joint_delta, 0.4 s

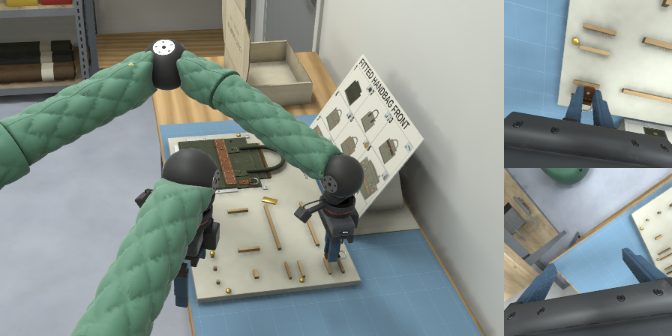R joints 110 23 -85 106 -69 97 -94, 637 74 247, 0 0 -100, 0 100 0, 110. L joints 113 50 -118 87 105 -80 54, 867 400 57, 0 0 -100, -37 93 0, 17. Torso joints 487. Base. Camera 865 -775 1101, -13 80 -58, 98 18 4

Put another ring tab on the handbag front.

R500500500499500500500500 L537568488543490476478483 B500500500
